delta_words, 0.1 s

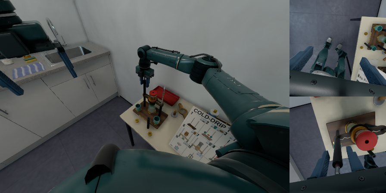R 0 403 523, 0 100 0, 76 0 -65, 40. L -258 151 212, 0 100 0, 79 0 61, 110. Base. Head -18 45. Camera 665, 0 71 71, 100 0 0

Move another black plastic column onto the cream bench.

R down 3 tipaway 0 L right 0 B500500500 E500500
